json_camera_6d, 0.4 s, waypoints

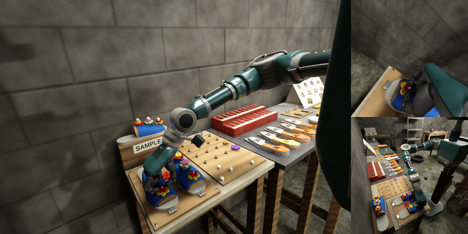R -41 220 488, 11 94 32, -86 25 -44, 11, tips 18 28 106, 18 64 108, 7 44 64, -10 42 58, -22 41 52. Base. Camera 419, -10 -94 -32
{"arm": {"position": [-0.041, 0.220, 0.488], "rotation": [0.495, 0.229, -0.838, -0.863, 0.246, -0.442], "gripper": 0.011, "thumb": [0.018, 0.028, 0.106], "index": [0.018, 0.064, 0.108], "middle": [0.007, 0.044, 0.064], "ring": [-0.010, 0.042, 0.058], "little": [-0.022, 0.041, 0.052]}, "base": [0.000, 0.000, 0.000]}

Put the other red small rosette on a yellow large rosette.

{"arm": {"position": [-0.041, 0.218, 0.487], "rotation": [0.495, 0.229, -0.838, -0.862, 0.247, -0.442], "gripper": 0.010, "thumb": [0.018, 0.028, 0.106], "index": [0.018, 0.064, 0.108], "middle": [0.007, 0.044, 0.064], "ring": [-0.011, 0.042, 0.058], "little": [-0.021, 0.041, 0.052]}, "base": [0.000, 0.000, 0.000]}
